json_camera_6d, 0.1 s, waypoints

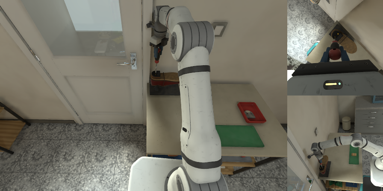R 88 -252 822, 0 61 79, 69 -57 44, 31. Base. Head 5 50. Camera 820, 0 -64 -77
{"arm": {"position": [0.088, -0.252, 0.822], "rotation": [-0.720, -0.548, 0.425, 0.693, -0.568, 0.443], "gripper": 0.031}, "base": [0.000, 0.000, 0.000], "head": [0.081, 0.880]}

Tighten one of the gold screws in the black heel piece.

{"arm": {"position": [0.088, -0.255, 0.824], "rotation": [-1.000, -0.003, 0.003, 0.005, -0.789, 0.614], "gripper": 0.022}, "base": [-0.001, 0.000, 0.000], "head": [0.082, 0.877]}
